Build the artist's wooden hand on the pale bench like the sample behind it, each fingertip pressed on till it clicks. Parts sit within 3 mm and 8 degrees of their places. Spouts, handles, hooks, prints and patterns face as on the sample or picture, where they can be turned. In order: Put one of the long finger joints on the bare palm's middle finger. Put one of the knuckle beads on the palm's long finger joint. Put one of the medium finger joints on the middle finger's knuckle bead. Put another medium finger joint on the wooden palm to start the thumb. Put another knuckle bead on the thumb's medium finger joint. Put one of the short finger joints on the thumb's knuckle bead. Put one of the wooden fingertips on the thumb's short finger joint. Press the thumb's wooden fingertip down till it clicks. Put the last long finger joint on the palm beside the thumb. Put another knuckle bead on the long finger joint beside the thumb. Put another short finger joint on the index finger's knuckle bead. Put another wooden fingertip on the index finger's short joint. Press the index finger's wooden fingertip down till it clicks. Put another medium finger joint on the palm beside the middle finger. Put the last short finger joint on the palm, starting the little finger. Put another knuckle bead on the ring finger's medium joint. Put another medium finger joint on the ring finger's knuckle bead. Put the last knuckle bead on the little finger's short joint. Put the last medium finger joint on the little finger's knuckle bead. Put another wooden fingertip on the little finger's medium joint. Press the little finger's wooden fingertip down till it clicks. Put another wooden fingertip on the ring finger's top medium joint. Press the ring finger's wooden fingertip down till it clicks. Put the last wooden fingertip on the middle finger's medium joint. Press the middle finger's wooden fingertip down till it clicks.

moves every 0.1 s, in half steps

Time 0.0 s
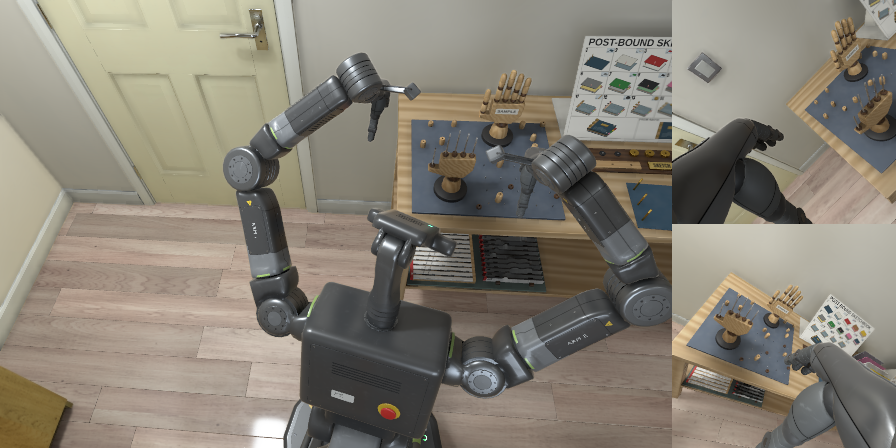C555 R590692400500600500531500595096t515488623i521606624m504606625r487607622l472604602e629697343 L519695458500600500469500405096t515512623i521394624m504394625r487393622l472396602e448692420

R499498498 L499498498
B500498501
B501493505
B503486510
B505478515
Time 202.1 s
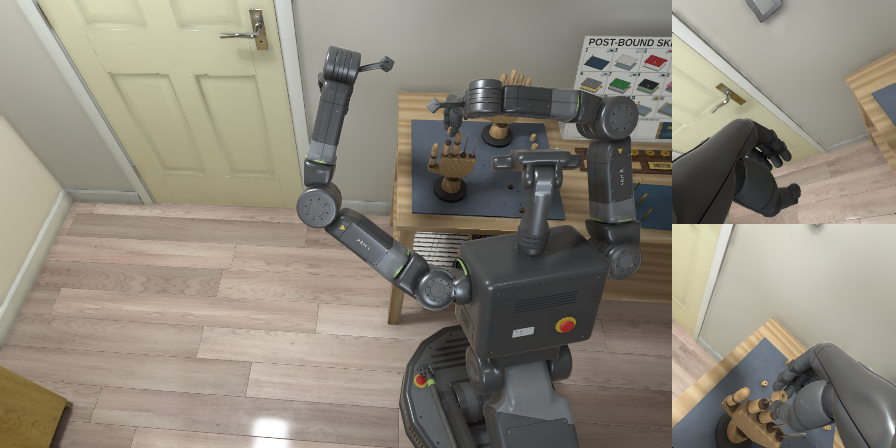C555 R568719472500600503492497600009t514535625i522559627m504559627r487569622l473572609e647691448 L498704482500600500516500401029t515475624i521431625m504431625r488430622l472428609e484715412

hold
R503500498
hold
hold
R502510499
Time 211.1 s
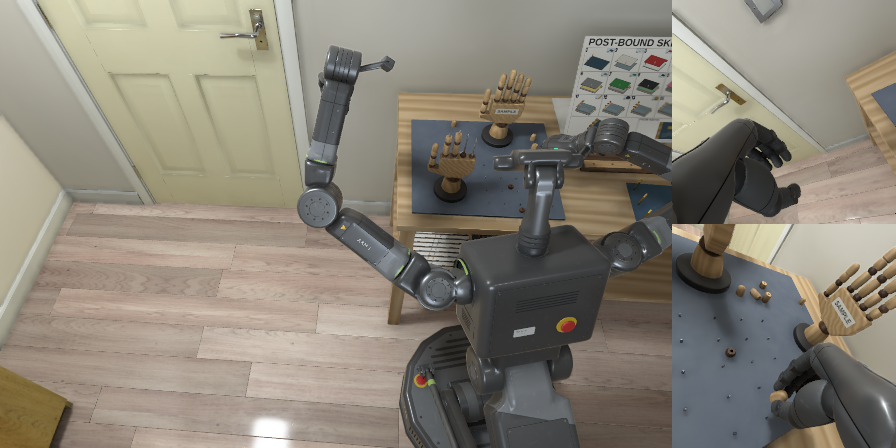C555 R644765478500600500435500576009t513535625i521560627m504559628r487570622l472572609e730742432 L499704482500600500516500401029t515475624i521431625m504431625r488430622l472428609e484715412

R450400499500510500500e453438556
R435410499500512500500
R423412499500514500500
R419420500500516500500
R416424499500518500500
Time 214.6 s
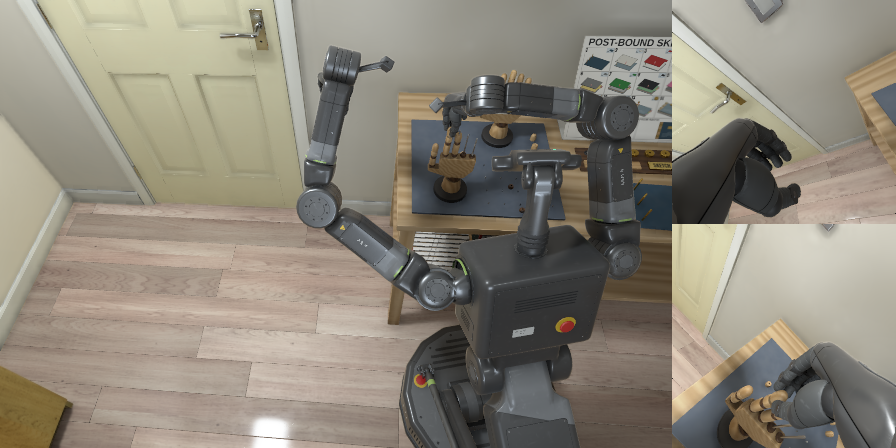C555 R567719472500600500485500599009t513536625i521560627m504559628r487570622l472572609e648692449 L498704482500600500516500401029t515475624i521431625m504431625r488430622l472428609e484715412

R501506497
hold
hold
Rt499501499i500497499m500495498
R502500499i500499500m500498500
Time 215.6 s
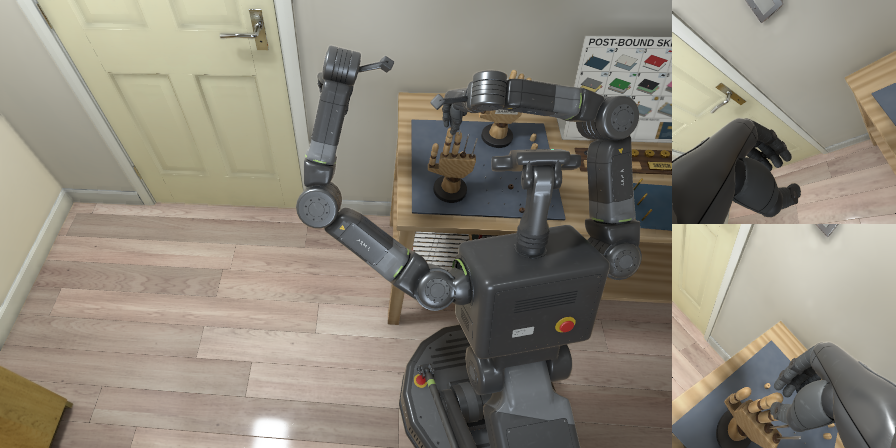C555 R567716472500600500483500598014t513533625i521562627m504562628r487572622l472575609e648691448 L498704482500600500516500401029t515475624i521431625m504431625r488430622l472428609e484715412

R502494499500498500500t501493499i500506499m500507498r500509500l500508500
R502498499t502495499i500504499m500505498r500506500
Ri500501499m500502498r500501500l500501500
Rt501500500m500499499r500497500l500498500
Rr500496500l500496500
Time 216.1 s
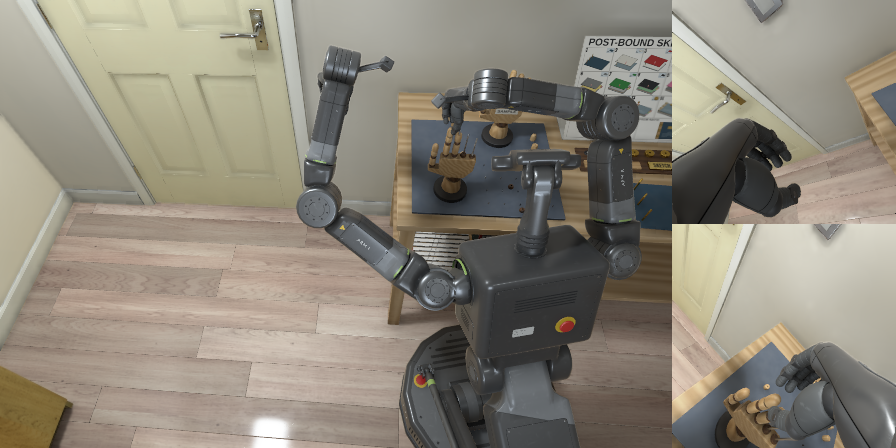C555 R567715472500600500482500598025t515527624i521567625m504567625r487578622l472581609e648691448 L498704482500600500516500401029t515475624i521431625m504431625r488430622l472428609e484715412

R503498498r500495500l500496500
R505498497r500495500l500496500
Rr500495500l500496500
Rr500496500l501496500
Rr500496500l501495500
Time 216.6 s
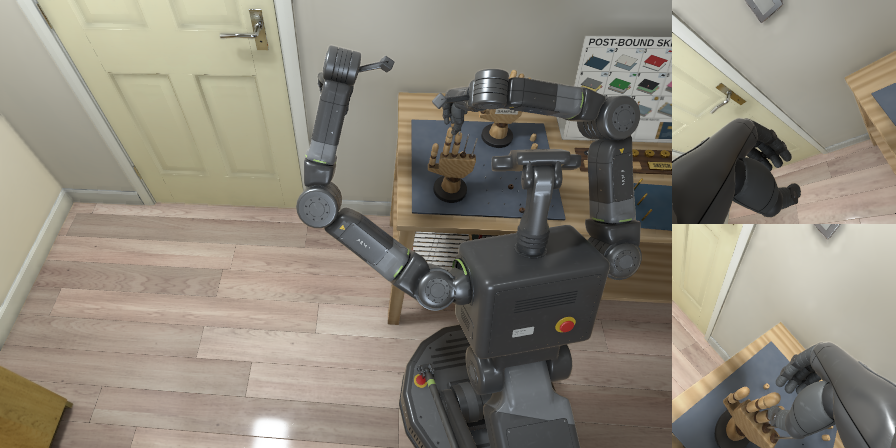C555 R568715472500600500482500598024t515527625i521567625m504566625r487571622l472574609e648691448 L498704482500600500516500401029t515475624i521431625m504431625r488430622l472428609e484715412

Rr500496500l500495500
Rt500508500i501496500m500496501
hold
Rt501509499m500496500
Rt501509499i500496500m500494499
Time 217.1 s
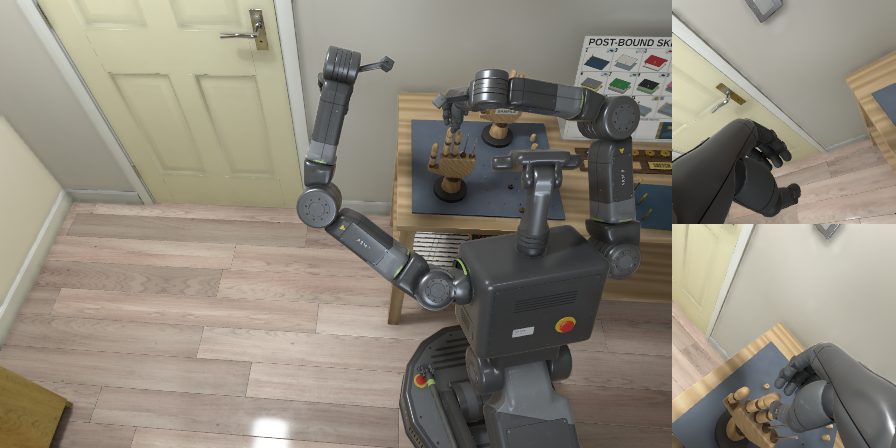C555 R568715472500600500482500598013t515535625i522563625m504563626r487567622l472570609e648691448 L498704482500600500516500401029t515475624i521431625m504431625r488430622l472428609e484715412

Rm500494499
Ri499496500m500494499
Rt500501500i499496500m500494498
hold
Ri500495499
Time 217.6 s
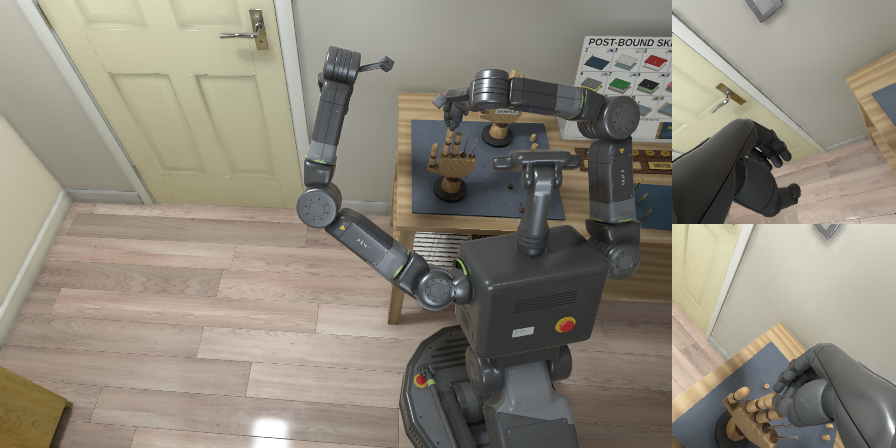C555 R568715472500600500482500598000t516541624i521557625m504553624r487567622l472570609e648691448 L498704482500600500516500401029t515475624i521431625m504431625r488430622l472428609e484715412

Ri500495499
Ri500496499
hold
hold
R503500498
R503502498
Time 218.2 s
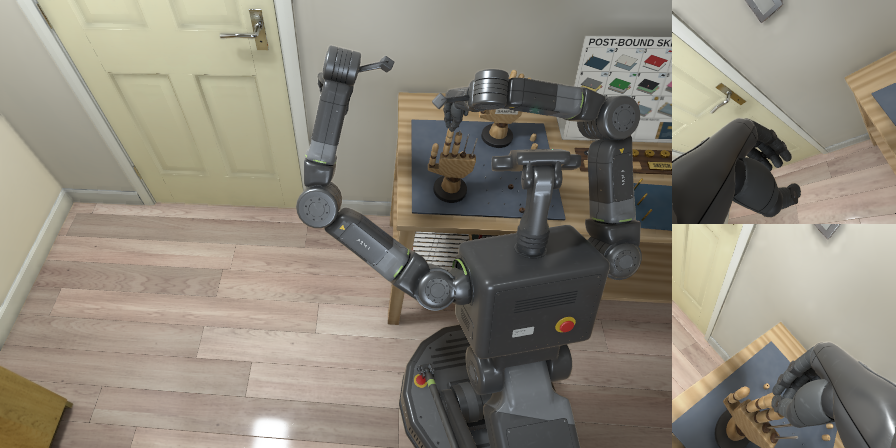C555 R568716472500600500482500598000t516540624i521553625m504553624r487567622l472570609e648691448 L498704482500600500516500401029t515475624i521431625m504431625r488430622l472428609e484715412

R503504498
R502508499
R502512499i500498499
R503520498i499497499
R502526499t500502500i499496499m501501502
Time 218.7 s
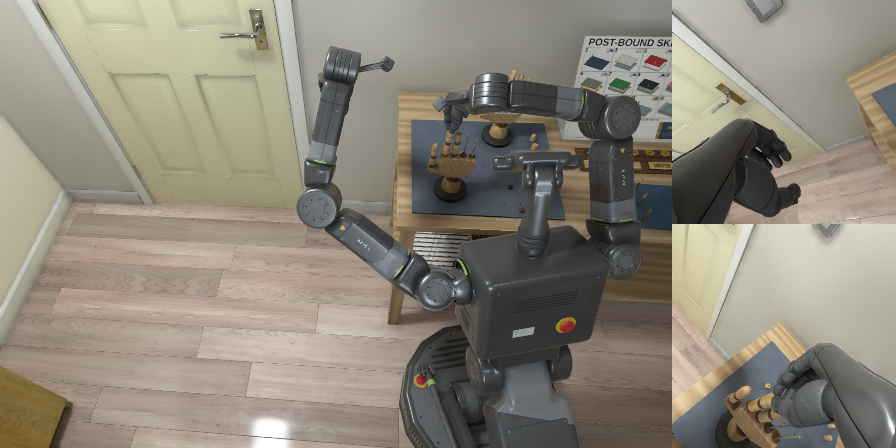C555 R568718472499600501482499598000t516540624i521554625m504551622r487567622l472570609e649692448 L499704482500600500516500401029t515475624i521431625m504431625r488430622l472428609e484715412

R502530499t499504499i499495498m501502502
R502526499t499505498i499493497m501503502
Rt498506498i500496499m500505503
Rt497507497m500506503
R501524497t497509496m499506503
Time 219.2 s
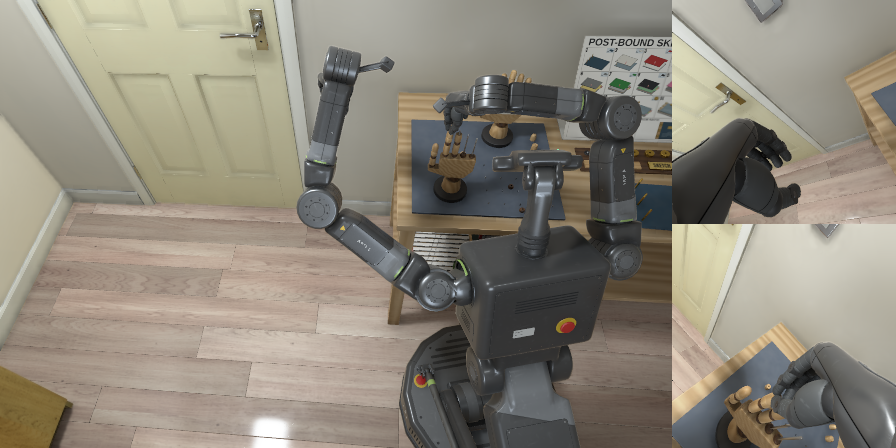C555 R568718472499600501482498598000t517540624i521553625m505550621r487567622l472570609e649692449 L498704482500600500516500401029t515475624i521431625m504431625r488430622l472428609e484715412

R501522497t497503499i500497499m500502502
R501506497t499501500i500499499m500500501
R502490499t500499501i499500500r500501500l500501500
R507476503499496498500t500498500i500502500m500501500r500502500l500502500
R517468508500492500500t500497500i500502500m500502500r500503500l500503500
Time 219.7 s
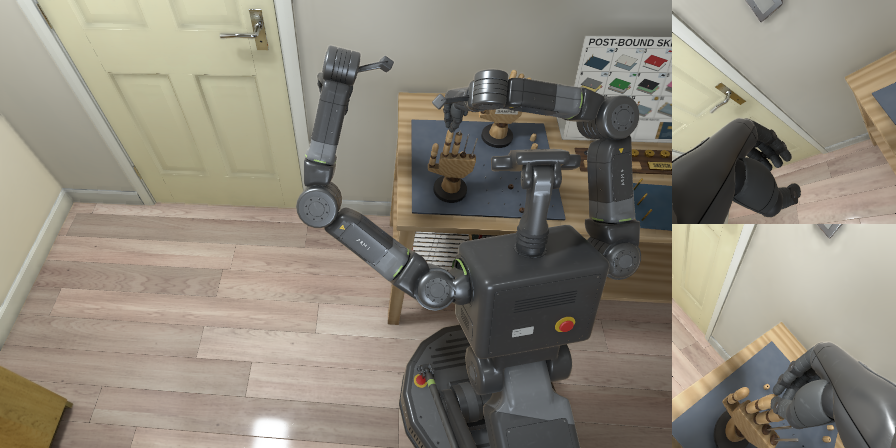C555 R568716473500600500480500598000t516538624i521554625m505551622r487568622l472571609e649692449 L498704482500600500516500401029t515475624i521431625m504431625r488430622l472428609e484715412

R532476517501484502500t500495500i500506500m500507501r500505500l500505500
R546494530501478502500t499489500i500512500m500514502r500509500l500509500
R556520543500470500500t499489500i500512500m500514502r500508500l500509500
R559538548500466500500m500510502r500504500l500504500e578544540
R555556548500464500500r500499500l501499500e580552539
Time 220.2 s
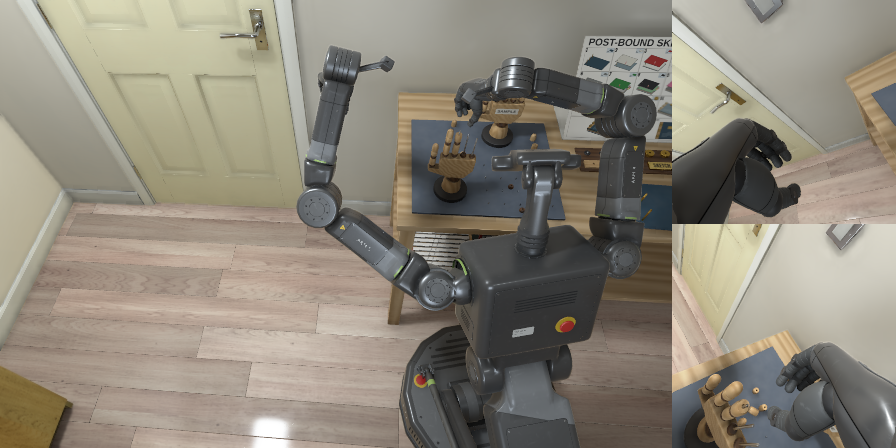C555 R579718481500600500461500592025t515527624i521567625m505566624r487578622l472581610e663698455 L499704482500600500516500401029t515475624i521431625m504431625r488430622l472428609e484715412

R548568545500464500500t500498500m500502501r500497500l501496500
R540582543500466500500r500496500l500496500
R533590541500466500500r500496500l500496500
R527594538500468500500r500495500l500496500
R522596538500470500500l500496500
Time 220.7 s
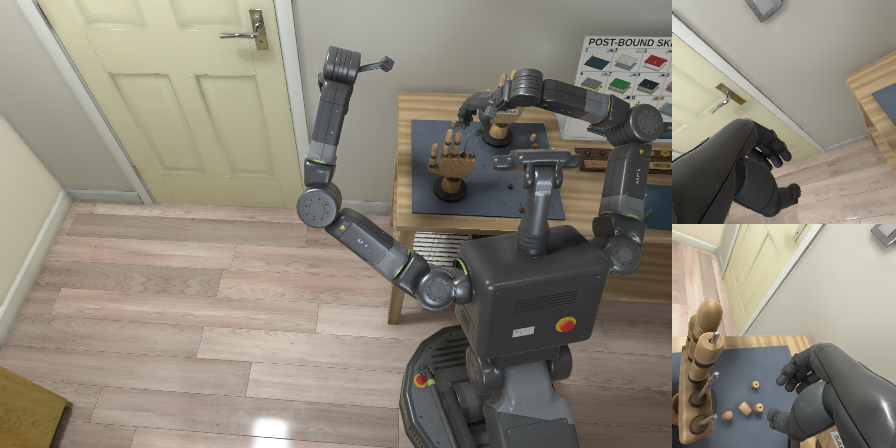C555 R589741493500600500433500574028t515525624i521568625m504568625r487571622l473574610e679715464 L498704482500600500516500401029t515475624i521431625m504431625r488430622l472428609e484715412

R515596535500472500500
R512596533500472500500m500501500
R507594529500474500500
R506588525500480500500e515556512
R503568515500486500500e507536507
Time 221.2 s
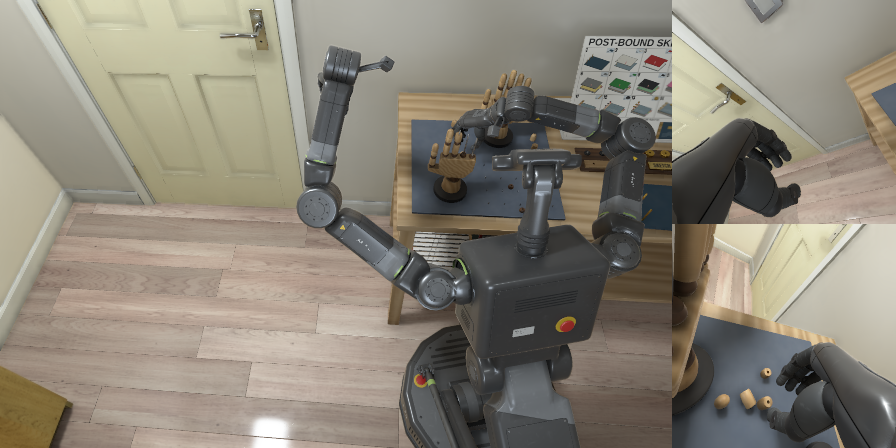C555 R591765501500600500418500558029t515525624i521568625m504569625r487570622l472572610e685732469 L498704482500600500516500401029t515475624i521431625m504431625r488430622l472428609e484715412

R503544508
R501518502501498502500
hold
R502498499
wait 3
R502512499
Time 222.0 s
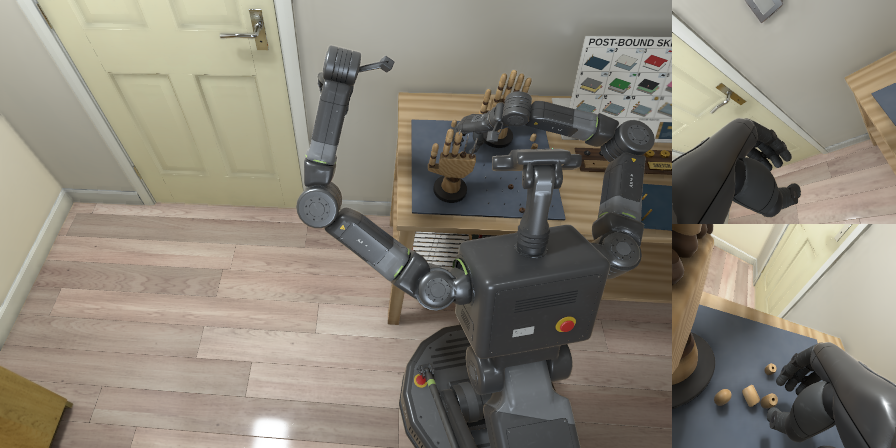C555 R590770502500600500417500556029t515525624i521568625m504569625r487570622l472572610e686735469 L498704482500600500516500401029t515475624i521431625m504431625r488430622l472428609e484715412

R502526499
R502536499
R502532499
R503518498
R503504498500500500500
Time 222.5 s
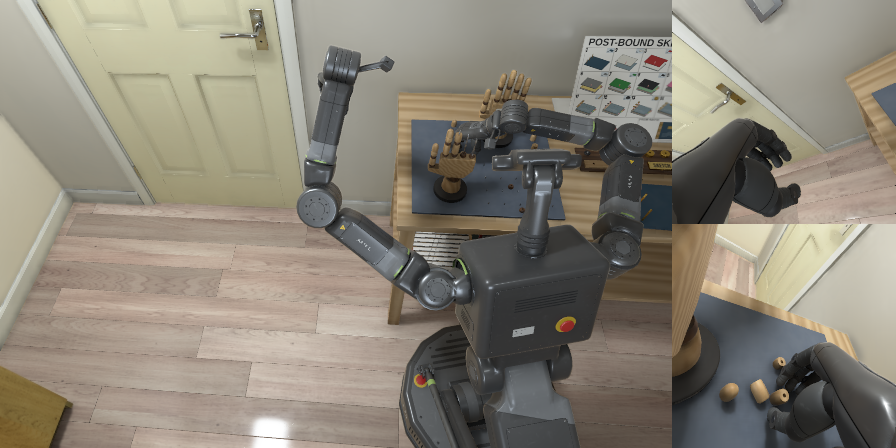C555 R590777502500600500417500556029t515525624i521568625m504569625r487570622l472572610e687739469 L498704482500600500516500401029t515475624i521431625m504431625r488430622l472428609e484715412

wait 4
R500498500
hold
hold
hold
Rt500507501i501496501m499496501
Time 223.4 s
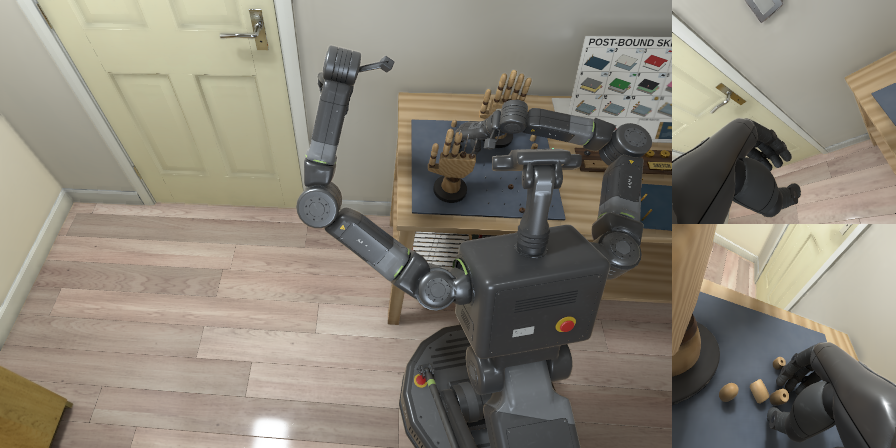C555 R590777502500600500417500556029t515525624i521568625m504569625r487570622l472572610e687739470 L498704482500600500516500401029t515475624i521431625m504431625r488430622l472428609e484715412

hold
Rt500508500
Rt501507499i500496500m500496500
Rm500496500
Ri499496500m500496500
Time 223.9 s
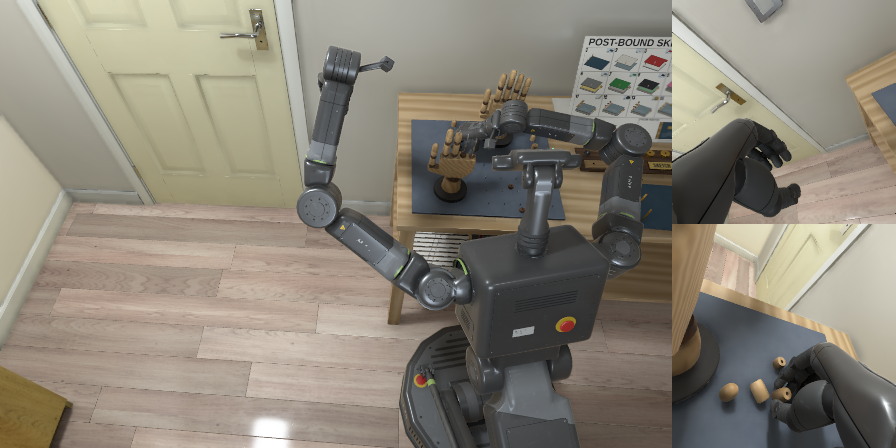C555 R590777502500600500417500556012t516535624i522562626m504562626r487570622l472572610e687739470 L498704482500600500516500401029t515475624i521431625m504431625r488430622l472428609e484715412

Rt500502500i499496500m500495500
Rt500505500
Rt500508499i500496500m501495500
Rt500510498m501494499
Rt499508497i500495499
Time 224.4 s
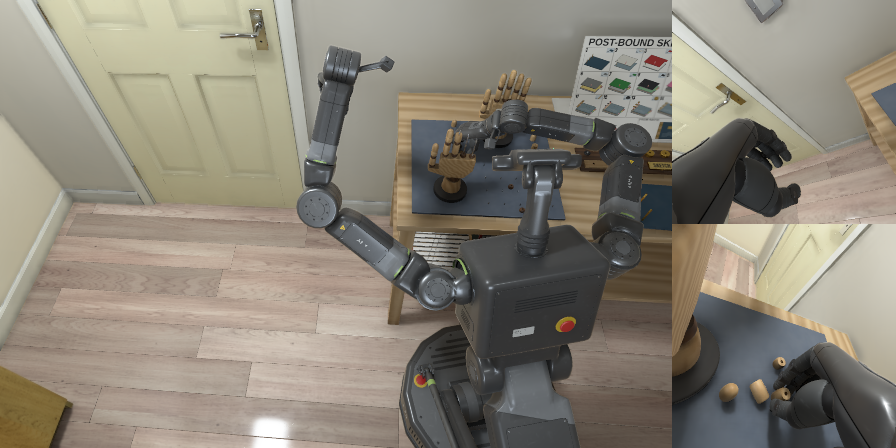C555 R590777502500600500417500556009t516536625i522561627m504560628r487570622l472572610e687739469 L498704482500600500516500401029t515475624i521431625m504431625r488430622l472428609e484715412

Rt498505498i500494498
Rt498503499
hold
hold
hold
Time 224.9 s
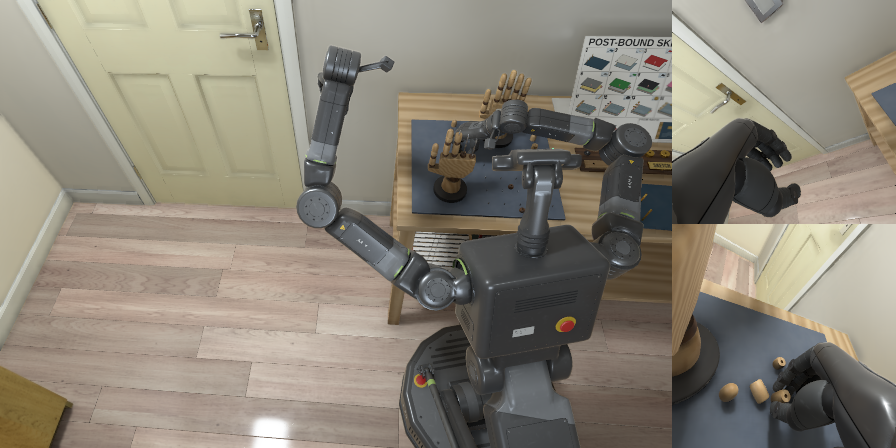C555 R590777502500600500417500556010t514533625i522558626m504558627r487570622l472572610e687739469 L498704482500600500516500401029t515475624i521431625m504431625r488430622l472428609e484715412

R501490497
R501478497
R501458497
R502442496500502500500
R501418490500508500500
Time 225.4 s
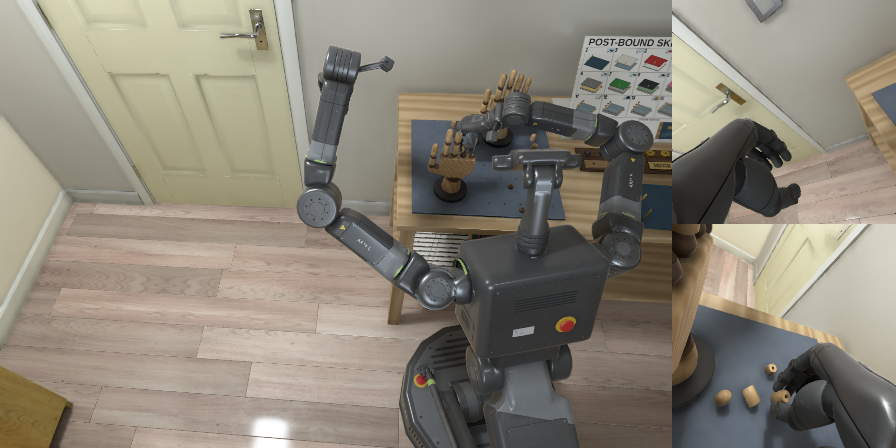C555 R590768502500600500418500557010t514533625i522558626m504558627r487570622l472572610e686735469 L498704482500600500516500401029t515475624i521431625m504431625r488430622l472428609e484715412

R499404484500514500500
R497396473500524500500
R494400466500530500500e478430484
R494406461500536500500e473428480
R494414461500538500500e470430476
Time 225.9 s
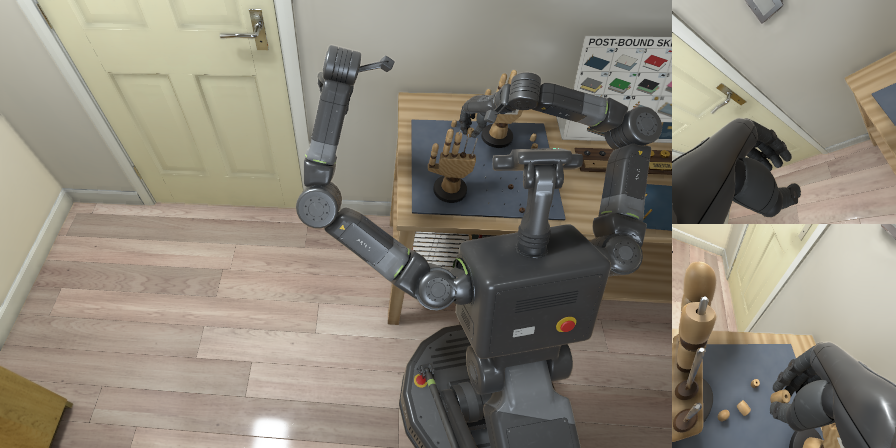C555 R589743494500600500434500575010t514533625i522558626m504558627r487570622l472572610e681719465 L498704482500600500516500401029t515475624i521431625m504431625r488430622l472428609e484715411

R494424461500538500500
R494420461500536500500
R492420458500536500500
R491426456500538500500
R486434456500538500500
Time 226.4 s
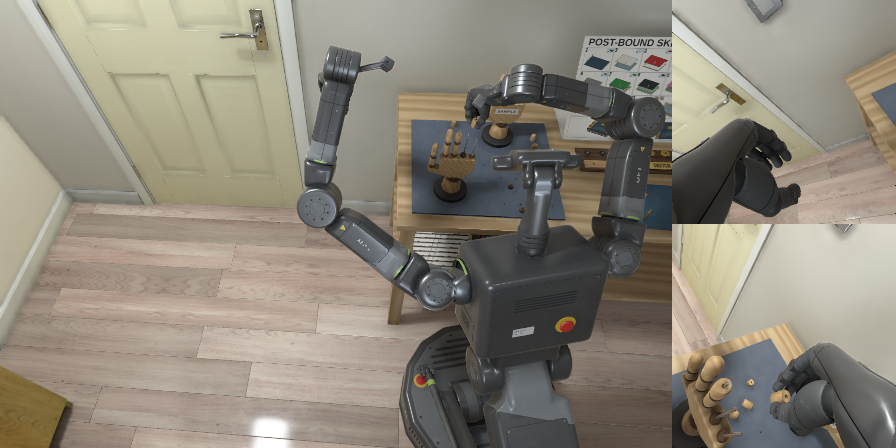C555 R586726485500600500459500591010t514533625i522558626m504558627r487570622l472572610e672703458 L499704482500600500516500401029t515475624i521431625m504431625r488430622l472428609e484715412

R485442458500536500500
R481452455500536500500
R478462455500536500500
R477474457500532500500
R482486464500526500500
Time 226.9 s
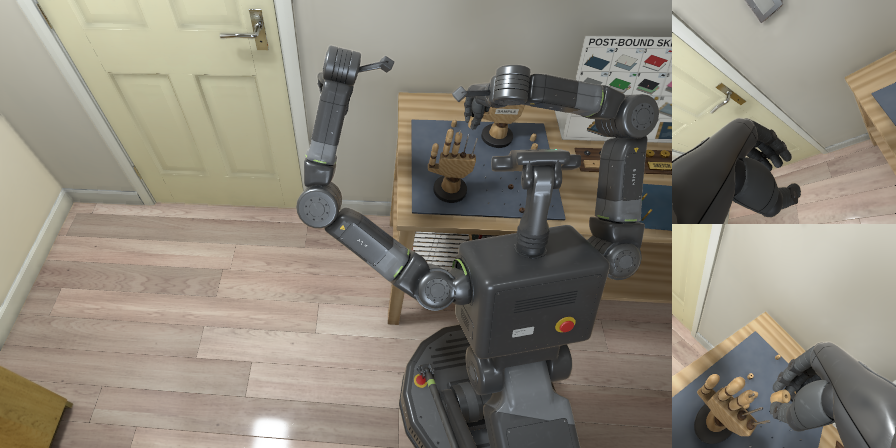C555 R581715474500600500490500600010t514533625i522558626m504558627r487570622l472572610e659692449 L498704482500600500516500401029t515475624i521431625m504431625r488430622l472428609e484715412

R490500478500518500500
R496508486500510500500
hold
hold
hold
R502504496500500496500
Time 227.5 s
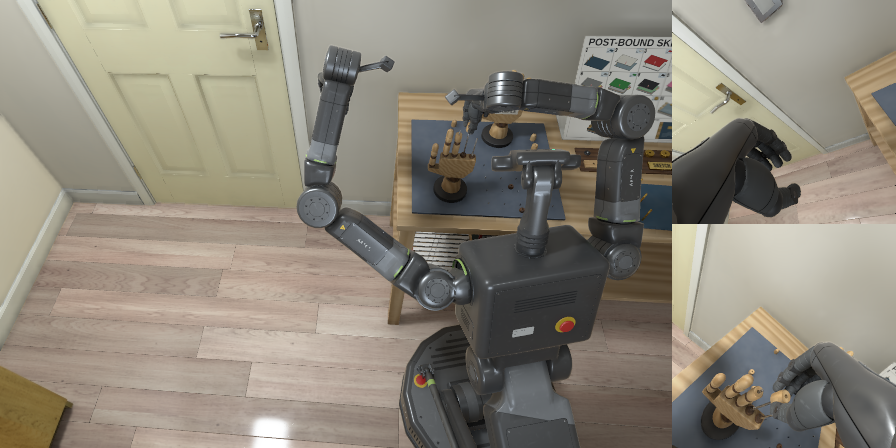C555 R579716471500600500499500600010t514533625i522558626m504558627r487570622l472572610e656690447 L499704482500600500516500401029t515475624i521431625m504431625r488430622l472428609e484715412

R502508496500500493500
R502510496
R503508498499500498500
R503508498
R503508498
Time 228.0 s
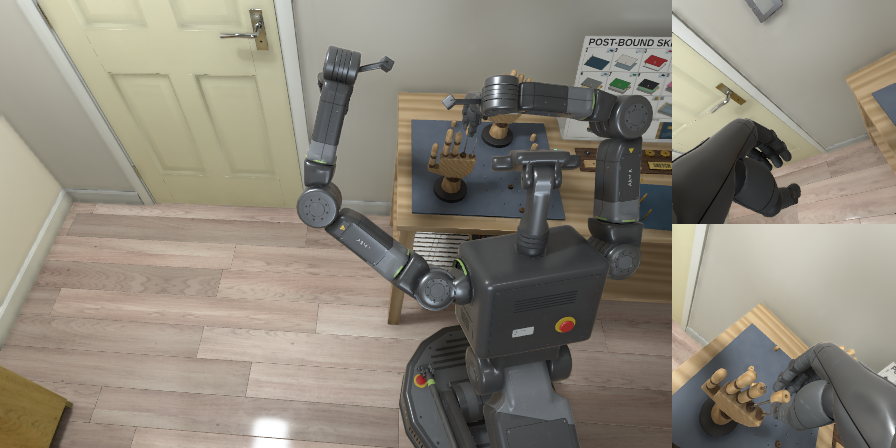C555 R579718471503600499499501600010t514533625i522558626m504558627r487570622l472572610e655691448 L498704482500600500516500401029t515475624i521431625m504431625r488430622l472428609e484715412

R502506499
hold
hold
hold
R503516498e504500502
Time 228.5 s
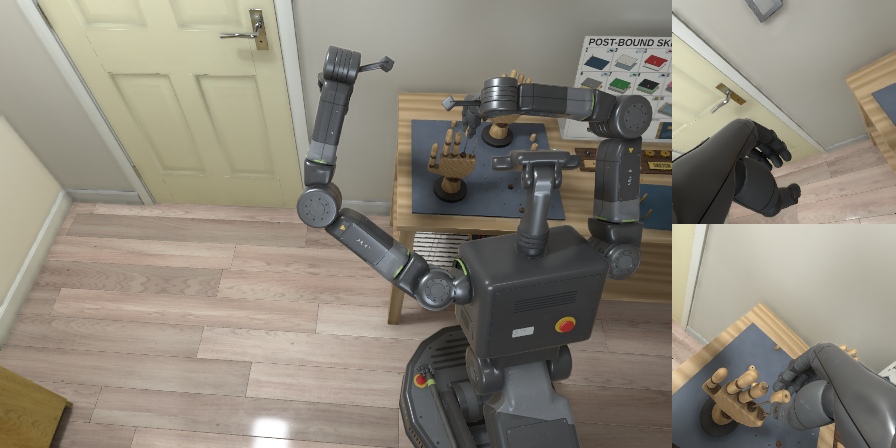C555 R579719471503600499499501600010t514533625i522558626m504558627r487570622l472572610e655691448 L498704482500600500516500401029t515475624i521431625m504431625r488430622l472428609e484715412

R503536498
R503558498
R502570499
R502564499
R502548499
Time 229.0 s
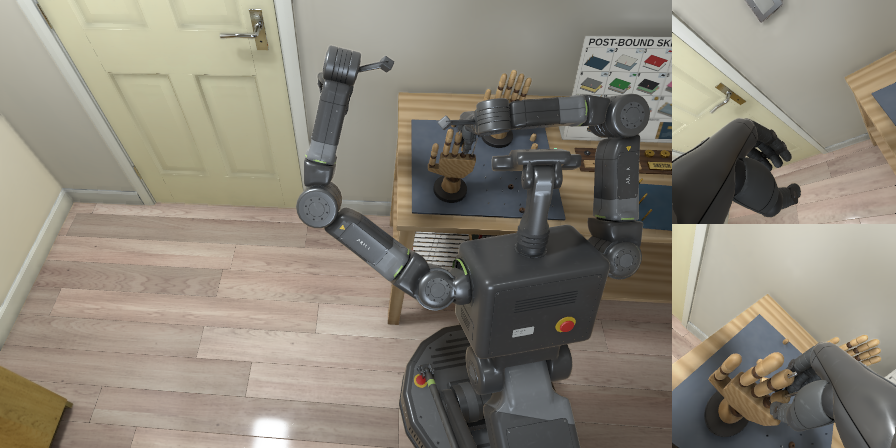C555 R579735471503600499499501600010t514533625i522558626m504558627r487570622l472572610e657695452 L498704482500600500516500401029t515475624i521431625m504431625r488430622l472428609e484715412

R503524498
hold
hold
hold
Rt500503499i500498499m500497499
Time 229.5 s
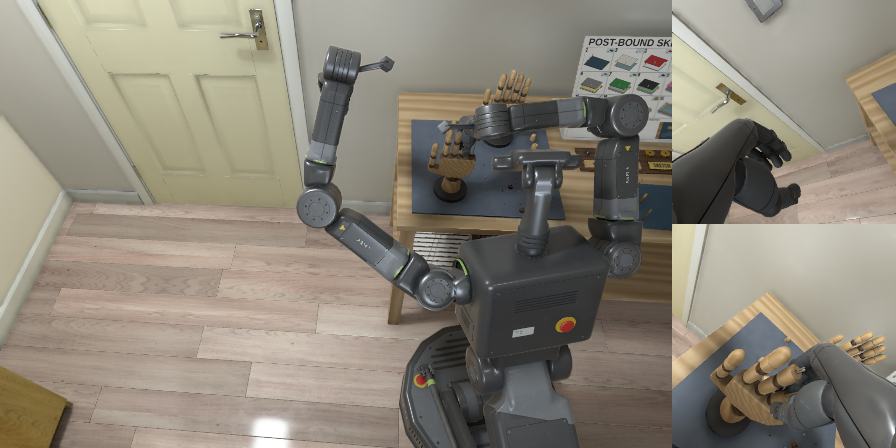C555 R579737471503600499499501600010t514533626i522558626m504558627r487570622l472572610e657696453 L498704482500600500516500401029t515475624i521431625m504431625r488430622l472428609e484715412

R502496499t500501500i500499500m500499500
R501486497t500499500i500501500m500501500r500501500l500501500
R502474496t500499500i500502500m500502500r500502500l500502500
R503456498t500498500i500502500m500502500r500503500l500503500
R503442498t500498500i500503500m500503500r500503500l500503500
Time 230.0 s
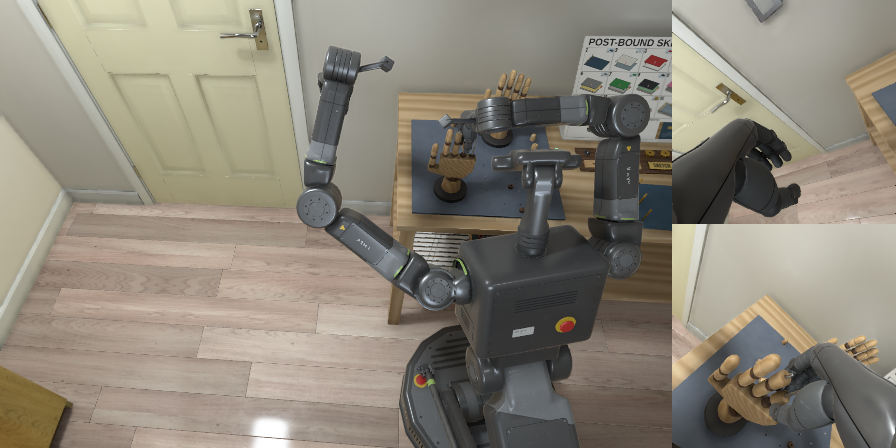C555 R579731471503600499499501600015t514531626i522560626m504560628r487572622l472574610e657694452 L498704482500600500516500401029t515475624i521431625m504431625r488430622l472428609e484715412

R502428499t500495499i500505500m500506499r500505500l500506500
R502424499t501492499i499509499m500510498r500510500l500510500
R504438507500496500500t501495499m500507498r500507500l500507500
R507458515501490502500r500502500l500502499
R511482531501482502500r500497500l500498499
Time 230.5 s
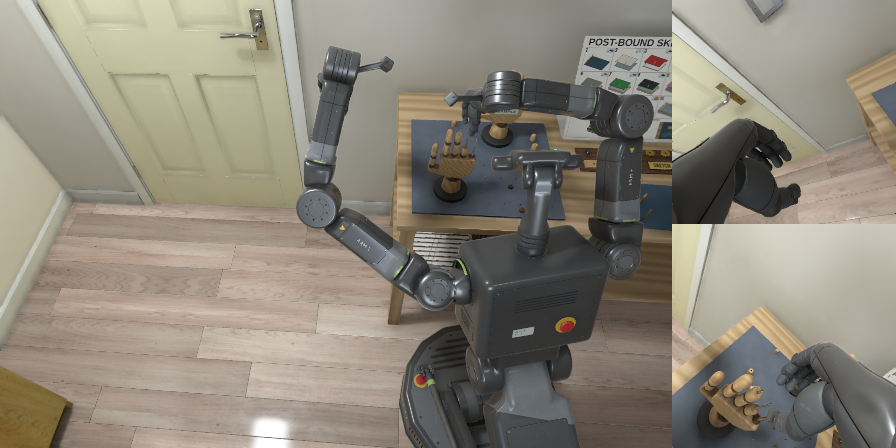C555 R579717472503600499496501600030t515524625i521569625m504569625r487581622l472583610e655691448 L498704482500600500516500401029t515475624i521431625m504431625r488430622l472428609e484715412

R512500545501474502500r500496500l500497500
R514516555499468503500r500496499l500496500
R515528560500464504500r500496499l500496500e543540537
R513538561500464504500t500501500r500495500l500496500
R511546557500464504500r500495500l500496500
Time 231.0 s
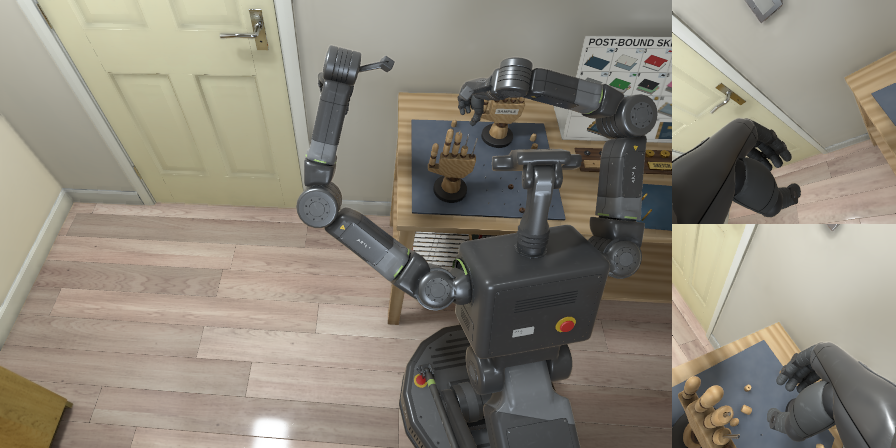C555 R582723488501600500466500594030t515525624i521569625m504569625r487573622l472577609e664699456 L499704482500600500516500401029t515475624i521431625m504431625r488430622l472428609e484715412

R507554555498464504500r500495500l500495500
R506560553498464504500l500495500
R502566551498464504500
R500572548500464504500
R498576542500464504500
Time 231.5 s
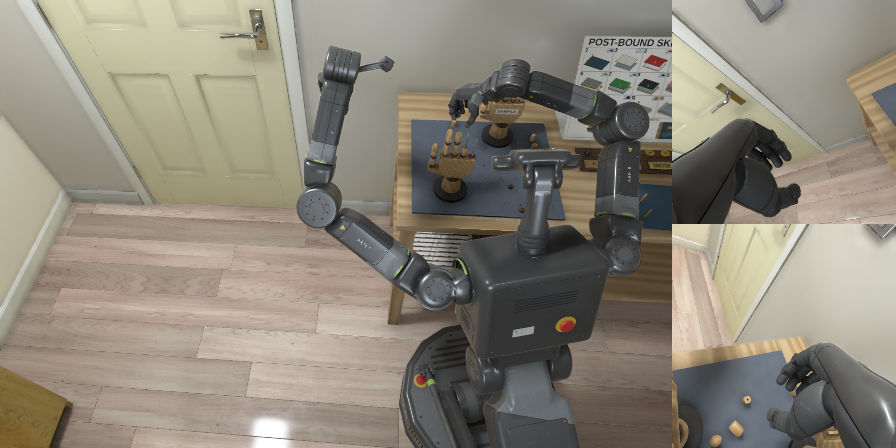C555 R582738500498600498440500580029t515525625i521569625m504569625r487569621l472571609e672715466 L498704482500600500516500401029t515475624i521431625m504431625r488430622l472428609e484715412

R496580534498464504500
R491586523497462502500
R487592513497464502500
R488592503498466504500e506564517
R489586498498472504500
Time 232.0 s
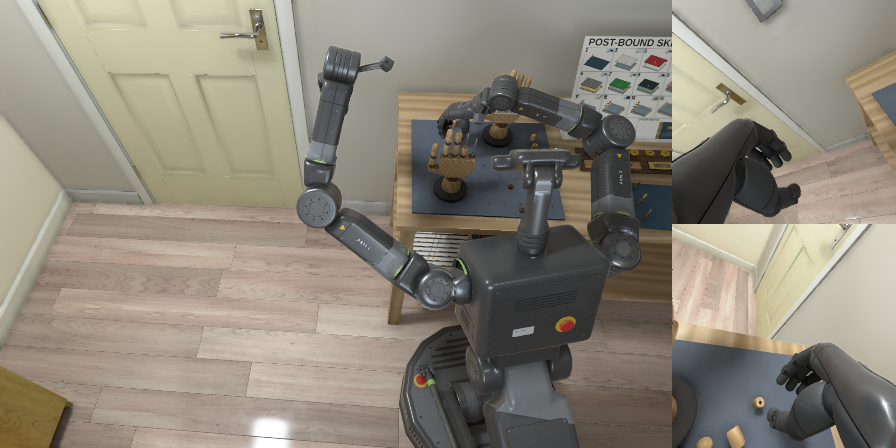C555 R579763506497600495416500555029t515525625i521569625m504569625r487569621l472571609e674732472 L498704482500600500516500401029t515475624i521431625m504431625r488430622l472428609e484715412

R492568495499480503500
R495548496500488500500
R499522498
R501506497
hold
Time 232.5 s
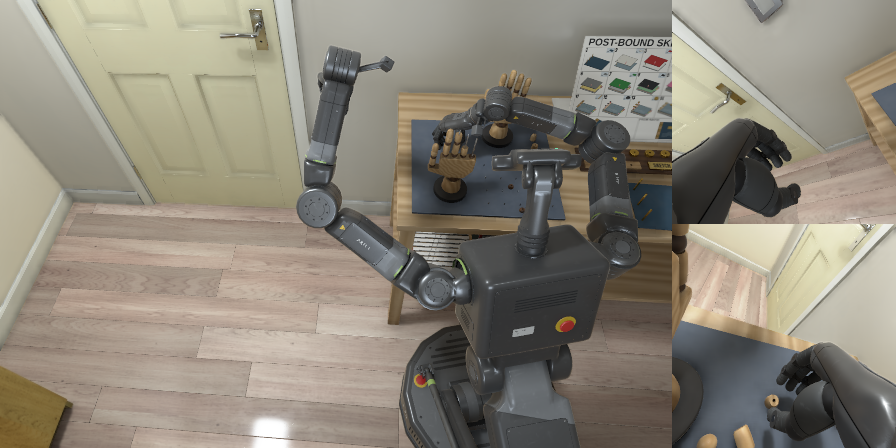C555 R578772506497600494412500548029t515525625i521569625m504569625r487569621l472571609e674739473 L498704482500600500516500401029t515475624i521431625m504431625r488430622l472428609e484715412

hold
R503508501
R503518501
R503526498
R503524498
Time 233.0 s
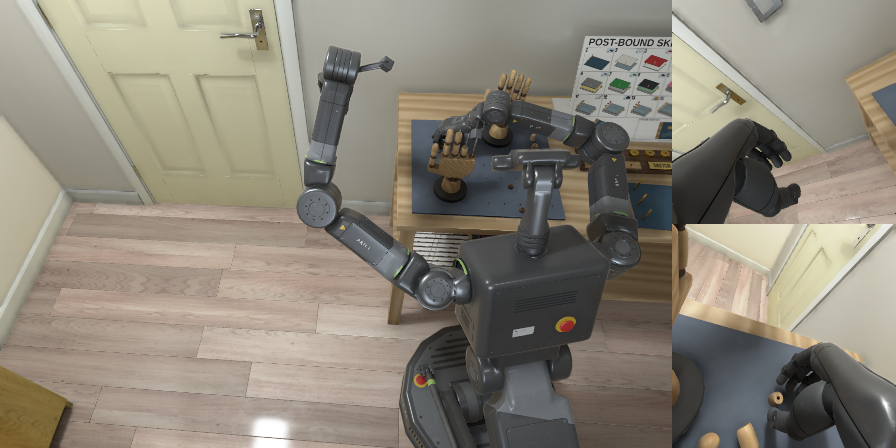C555 R578776506497600494412500548029t515525625i521569625m504569625r487569621l472571609e675740473 L498704482500600500516500401029t515475624i521431625m504431625r488430622l472428609e484715412

R503516498
hold
hold
hold
Rt501508500i501496500m500496501
hold
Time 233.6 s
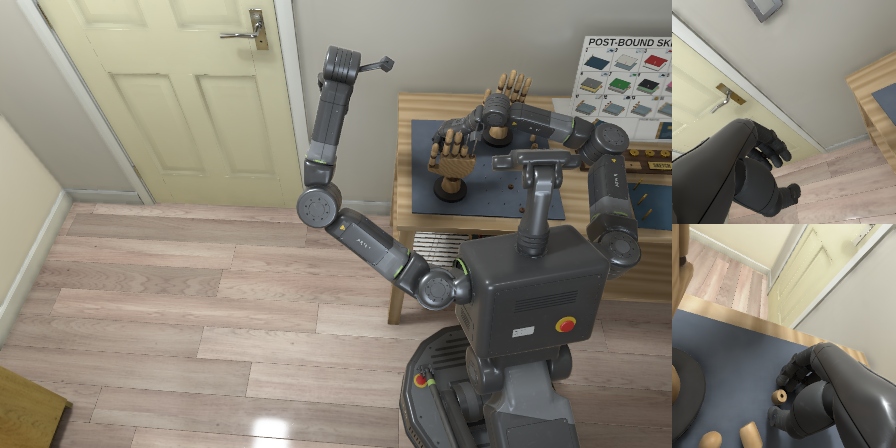C555 R578778506497600494413500548024t516529625i522567625m504568626r487569621l472571609e675742473 L498704482500600500516500401029t515475624i521431625m504431625r488430622l472428609e484715412

Rt501509500m500496501
Rt500506500i500496500m500496501
Rm500496500
Ri499496500m499496500
Ri499496500m499496500
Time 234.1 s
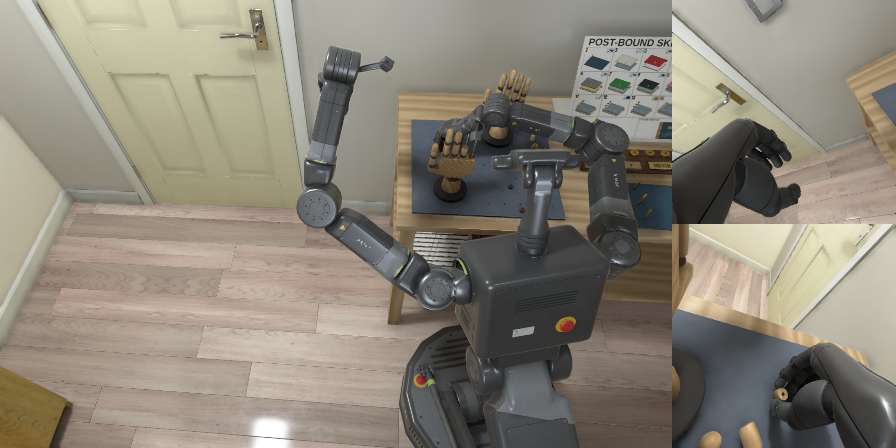C555 R578778506497600494413500548012t516535625i522562625m503562627r487569621l472571609e675742473 L498704482500600500516500401029t515475624i521431625m504431625r488430622l472428609e484715412

Rt500503499m499496500
Rt500504499i500496500m500496500
Rt499504499
Rt499505498
Rt499505498i500496500
